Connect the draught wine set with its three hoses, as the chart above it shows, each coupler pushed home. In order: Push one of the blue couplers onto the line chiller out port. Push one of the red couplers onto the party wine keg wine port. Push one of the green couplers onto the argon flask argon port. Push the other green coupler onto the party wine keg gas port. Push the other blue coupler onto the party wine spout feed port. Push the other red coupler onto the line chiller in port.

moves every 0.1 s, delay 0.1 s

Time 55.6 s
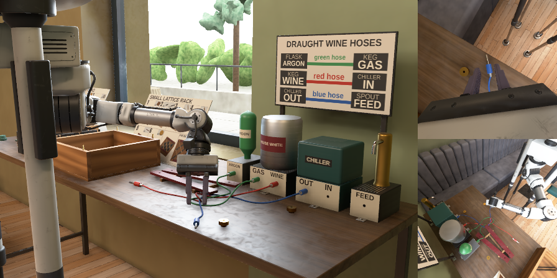C510 R493594534499587450400500503031e406537585

R500511499
R500521498
R500524498500499500500
R500523499e499509499
R500517500
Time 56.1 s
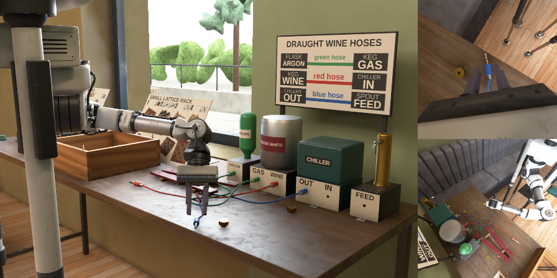C510 R493603533499587450400500502031e407542584

R500510500
R500505500
hold
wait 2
R500500500499500500469
hold
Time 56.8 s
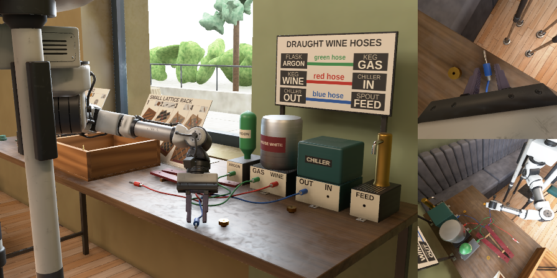C510 R493606533499587450400500502031e407543584

R500500500500500500500
hold
hold
hold
R501493500
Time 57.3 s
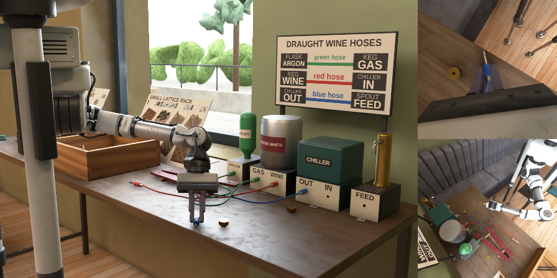C510 R493606533499586450400500502014e407544584

R502480499
R505466496e504482504
R510455490e512476505
R519452485500496500500e522477504
R530454482500490500500e525479504
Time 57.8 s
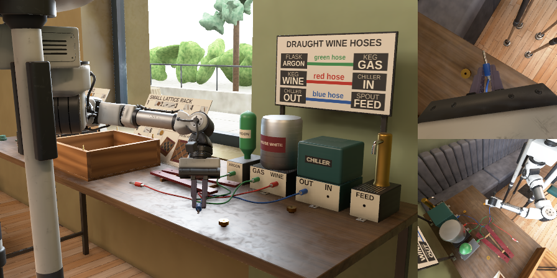C510 R495593531499587450400500502014e409537585

R538463484500481500500e527480502
R543477490499472500500e520482501
R544489495499467500500
R543496498500466500500
R542499498500465499500e519481498
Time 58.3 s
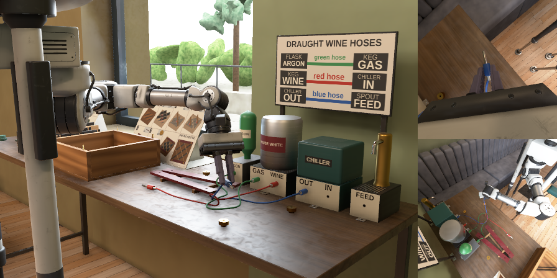C510 R516576524518587453407499464014e422526586

R542500499500465499500
R541500500500465499500
R541500500501465500500e532475493
R542500500501465500500e539475489
R542500500501465500500e543480486
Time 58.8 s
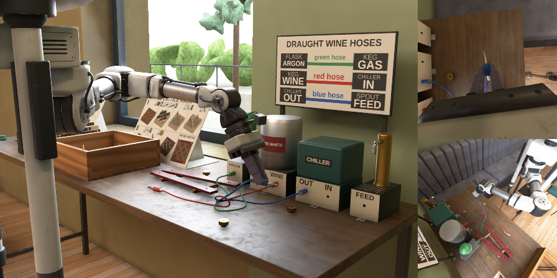C510 R538575523542587473447500415014e436515584

R541500500501465499500e545486483
R541500500501465499500e548490479
R542501500501465500500e551495475
R542500501501465500500e551497471
R541501501501465500500e550499467
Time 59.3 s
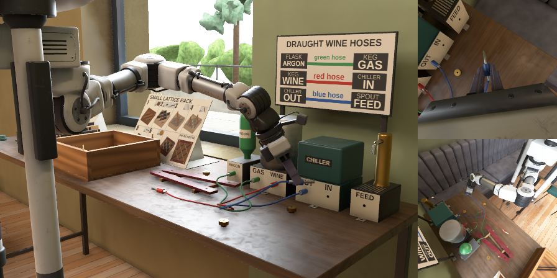C510 R561575522550587504509500400014e461508574

R541502501501466500500e550502462
R541510503501468500500e548510460
R540524506501470500500e544522460
R534536510501478500500e533526467
R524543514
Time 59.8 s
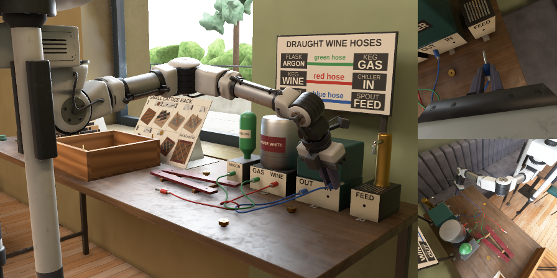C510 R583579523538587531565499424014e487512554

R517539518501498499500
R515530519
R513519516
R509511511
R506505507
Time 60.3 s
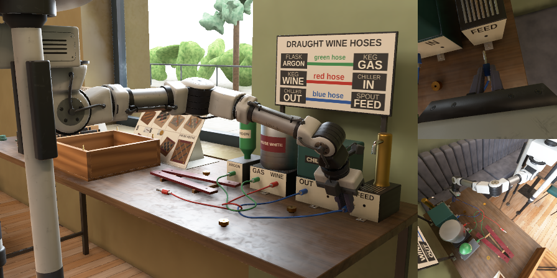C510 R594596531535587535571499430014e493525547

hold
R501501501
R500501501
hold
hold
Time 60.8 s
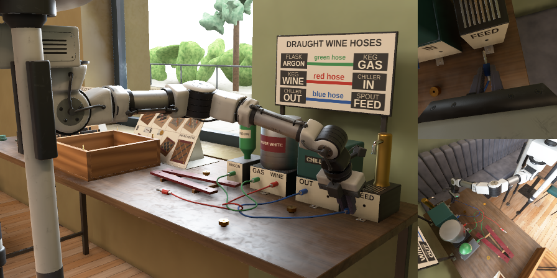C510 R595597532536586535571499430014e494526547

hold
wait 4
R506499499500500501500
R512499500e509500487
R513500501
R511500504
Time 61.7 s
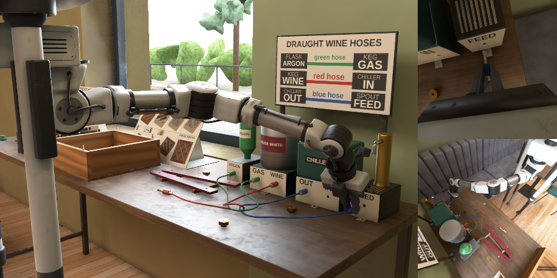C510 R599597533535587535571500430014e496526543

R509500507
R509499509
R510500510
R511500511
R510500510
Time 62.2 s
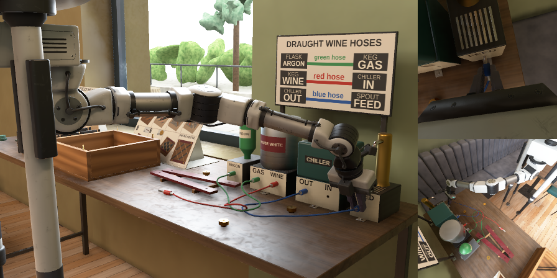C510 R604597537535587535571500429014e497528540

R509500509
R508500508
R507500508
R507500508
hold
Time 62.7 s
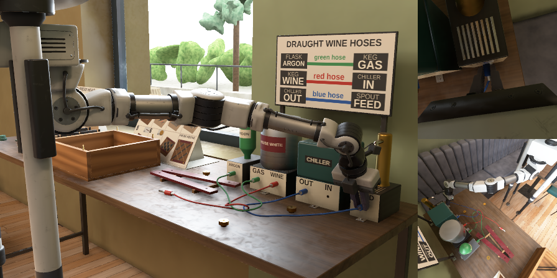C510 R606597539533588534571500430014e499530536

hold
R503500504
R501500501
R499500500
R499500499
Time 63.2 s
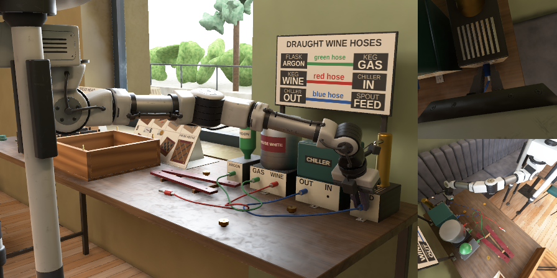C510 R606597539535587535571500429014e499530538

hold
hold
R499500500500500500516
R500500501
hold
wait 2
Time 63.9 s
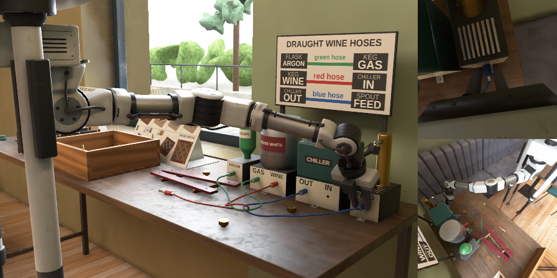C510 R606597539535587535571500429030e499530538

hold
hold
R494490494500499500500e498488505
R485479489500498500500
R472470490500496500500
R461469495500492500500
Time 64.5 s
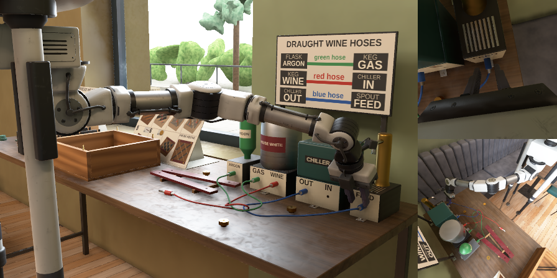C510 R600589536534587536573500432030e496523543

R451478507500486500500e476474531
R444489518500481500500e474479531
R442496526500478501500e472485530
R442499528499477501500e472490528
R442501529499477501500e470492527
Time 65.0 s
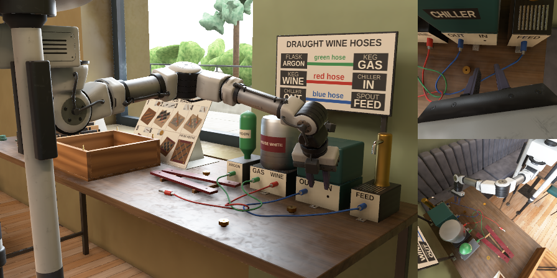C510 R574583544523587545590500456030e484514557

R442500529500478500500e470493525
R443500529500478500500e468494524
R442500529500477501500e467494522
R442501529500477501500e465495521
R443500529500478501500e464494519
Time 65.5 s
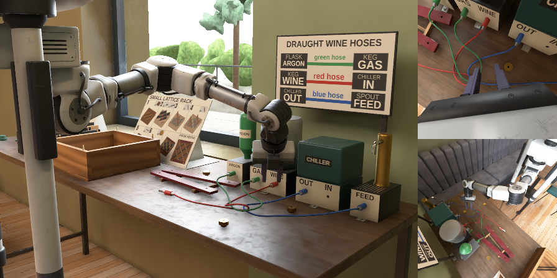C510 R543584559503587550600499496030e467510571

R442500529500478501500e462495518
R442501529500478501500e459497517
R442501529500477501500e457496515
R443500529500477501500e457496512
R443500528500478501500e456496510
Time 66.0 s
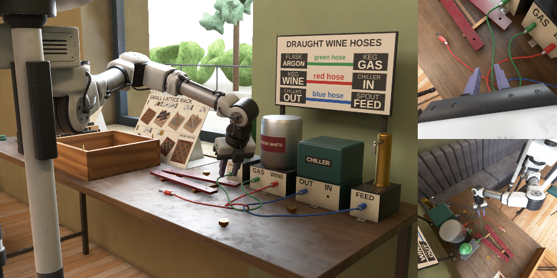C510 R509584576481587546592500540030e441506582

R443501528500478500500e454497508
R443503528500478500500e455498505
R444506527500478501500e455500503
R449511524500481501500e461503501
R457515521500484500500e468505500
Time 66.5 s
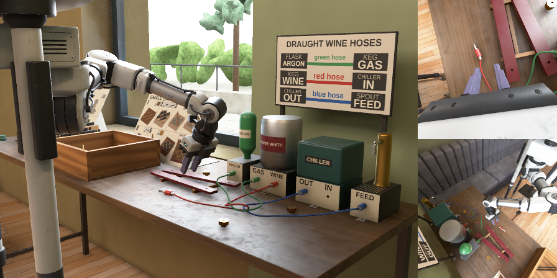C510 R479587591464587534569500572030e416506584

R468517515500488500500
R479517509500492500500
R489511504500496500500
R496505502
hold
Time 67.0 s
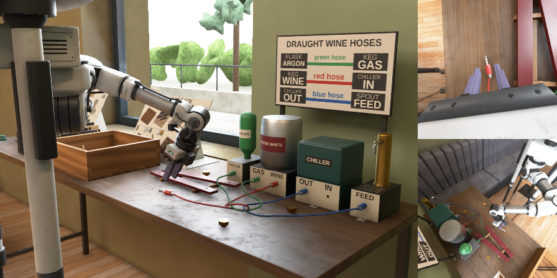C510 R469594596460587529559500581030e408509584

R500500500
R500500500
hold
R500502500
R500511499500499501500
R500520498501498501500
R500523498
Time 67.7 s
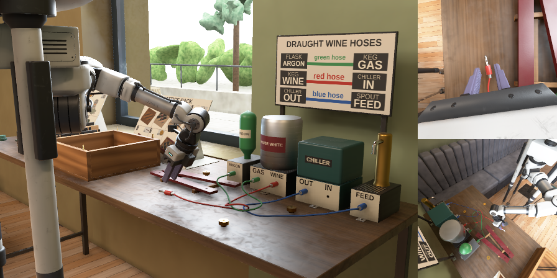C510 R469596596460587529559500581030e409511585

R500522499500499500500
R500516499e505507501
R500510499
R500504500
hold
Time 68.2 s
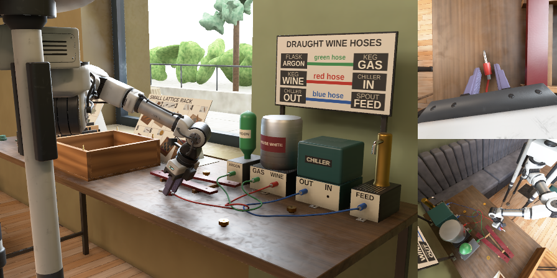C510 R469605595459586529557500582030e412516586

hold
R500500500500500500470
hold
hold
hold
hold
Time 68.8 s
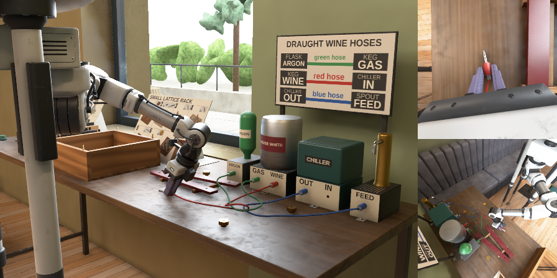C510 R469606595459586529557500582015e412517586

hold
R500498500
R500487500
R501473499500501500500
R506460495500504500500e498474496
